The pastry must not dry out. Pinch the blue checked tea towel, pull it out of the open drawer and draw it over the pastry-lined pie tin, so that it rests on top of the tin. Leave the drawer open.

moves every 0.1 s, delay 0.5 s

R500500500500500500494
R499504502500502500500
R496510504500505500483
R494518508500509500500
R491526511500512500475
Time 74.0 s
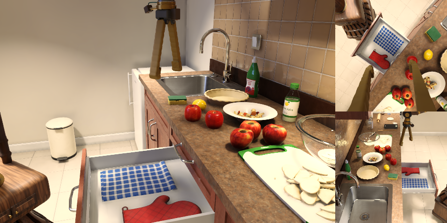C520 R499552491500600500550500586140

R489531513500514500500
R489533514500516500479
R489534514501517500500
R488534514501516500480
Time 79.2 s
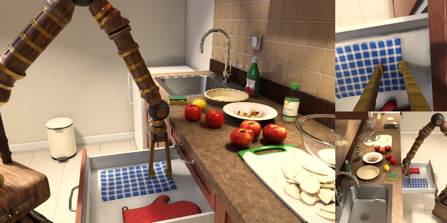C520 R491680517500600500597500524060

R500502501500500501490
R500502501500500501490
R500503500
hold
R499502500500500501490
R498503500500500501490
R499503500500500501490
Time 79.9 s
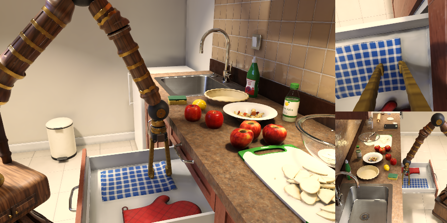C520 R491680517500600500597500524060

R499502500500500501490
R499503499500500501490
R498503499500500501490
R498503500499500501490
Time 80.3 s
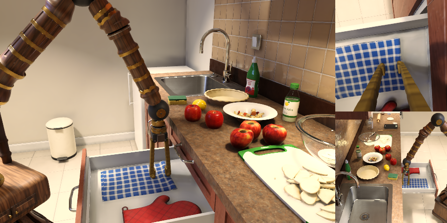C520 R491680517501600500597499524046

R499503500499499501490
R499503500500500502490
R498503499500500501492
R498503499500500501494
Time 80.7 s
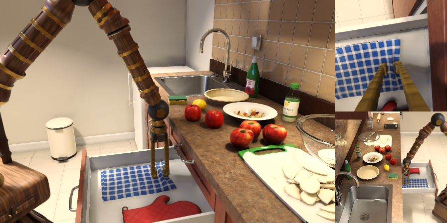C520 R491679517501600501597499524028

hold
hold
hold
hold
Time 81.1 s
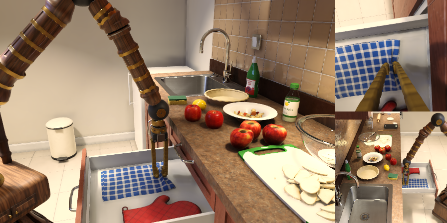C520 R491679517501600500597499524011

hold
hold
hold
hold
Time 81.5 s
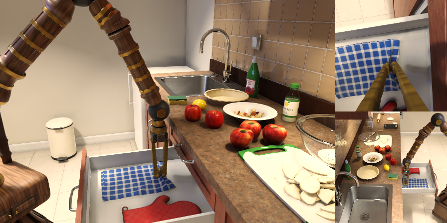C520 R491680517500600500597500524005

hold
R500503500
hold
hold
hold
hold
hold
hold
hold
hold
R499502500
hold
R499503500
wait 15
R499496500
R499490500
R499482499500500500495
R498474499
R497466499
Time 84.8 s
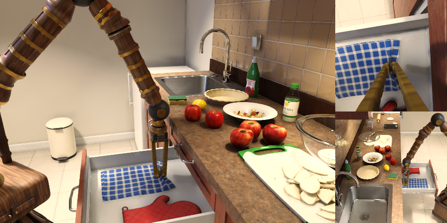C520 R491680517500600500597500524005

R497460499
R497456499
R496454499
R495452499
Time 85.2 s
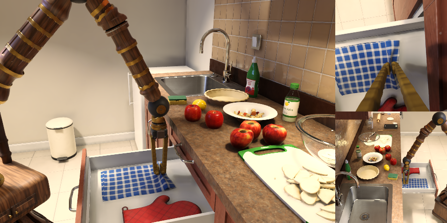C520 R490672516500600500597500524004

R495450499
R495449499
R495449499
R495449499500499501500
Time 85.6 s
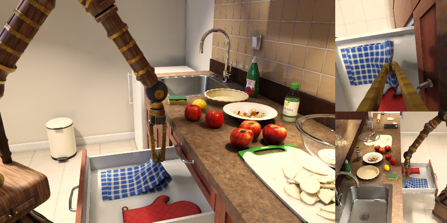C520 R488653516501600500597499524003

R495449499
R495449499
R496449499
R496449499
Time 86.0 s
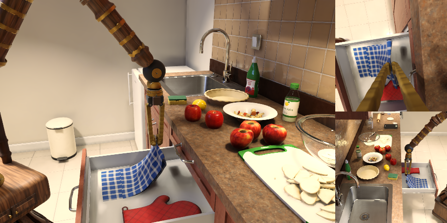C520 R486631516501600500597499524003

R497449500500500500500
R497448501
R497449501
R498449502500500500500
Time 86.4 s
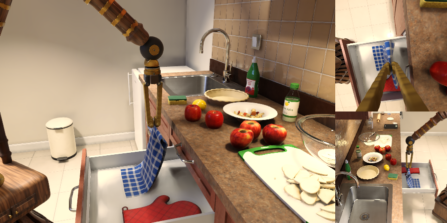C520 R484608515500600500597500525003

R499449502500500499500
R500449503
R501449503500500499500
R501450504500500499500
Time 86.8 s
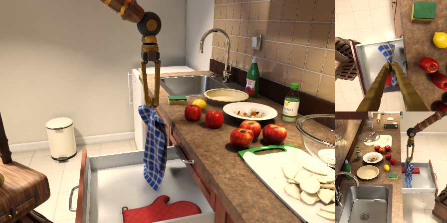C520 R483585515501600500597499525002

R501449504500500499500
R502449504500500499500
R502449504501500499500
R501449505501500498500
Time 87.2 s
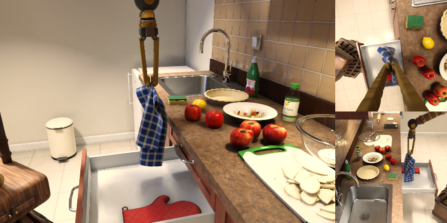C520 R482562517502600500597498525002

R501449505
R501451505500500499500
R502453504500500499500
R502459504
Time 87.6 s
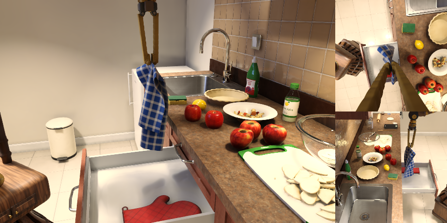C520 R483540518504600501597495525002

R501466503501500499500
R500474502
R500481501
R501491501
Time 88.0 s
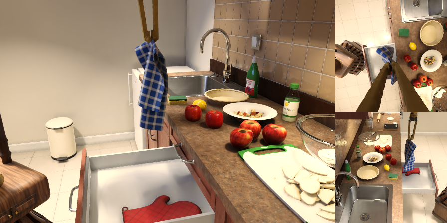C520 R484518520507600501597493525002

hold
hold
hold
hold
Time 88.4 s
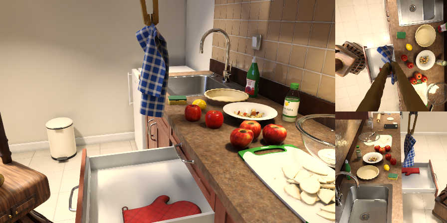C520 R484506521508600502597492525002

hold
hold
hold
hold
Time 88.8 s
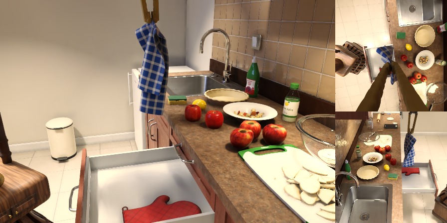C520 R484505522508600502597492525002

hold
hold
hold
hold
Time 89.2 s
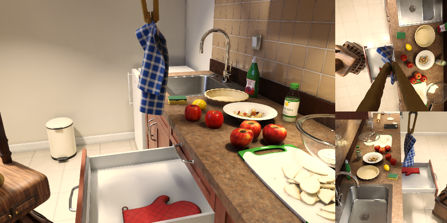C520 R484505522508600502597492525002

hold
hold
hold
hold
hold
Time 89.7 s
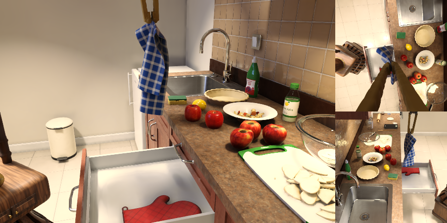C520 R484505522508600502597492525002

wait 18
R501499502500500499500
R502498505
R504497508500501499500
R506496512500502499500
R509495517500502498500
R512494522501503498500
R514493527501504498500
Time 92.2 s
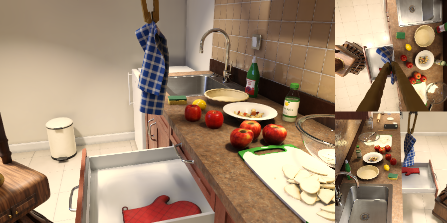C520 R485505523509600502596491525002

R516491530501505498500
R519490535501505497500
R521489539501506497500
R523489543501506497500
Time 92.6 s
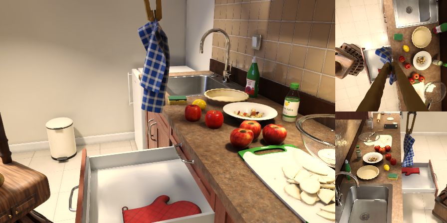C520 R488503530511599502597489521002

R524488544501506496500
R523488545501507496500
R523488545501507496500
R524490544501506496500
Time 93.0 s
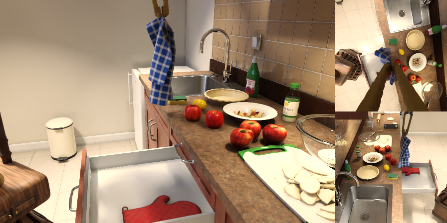C520 R496498546514599501598486513002

R524491542501506496500
R524496538501506497500
R524502534501505496500
R524509529500504496500
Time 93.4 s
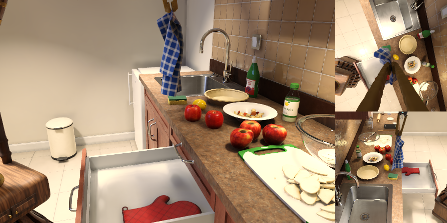C520 R507493565519598499598481503002

R523513524500504496500
R523519519500503496500
R523524514500502496500
R522532510500502496500
